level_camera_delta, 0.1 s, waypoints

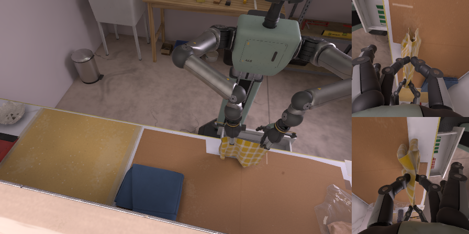R 288 941 576, 19 98 -1, 22 -3 98, 0, tips 0 -7 146, 23 89 140, 0 9 148, -23 78 145. L 427 922 545, -18 98 6, -20 2 -98, 0, tips 0 9 146, 23 -77 145, 0 -6 148, -23 -78 145. Base. Camera 1979, 0 79 61, 100 -1 0

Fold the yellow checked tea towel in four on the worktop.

R503490508501496505501t500526484i500500499m500461474 L503491508499498494500t500473484i500500500m500540472r500500500 B500500500
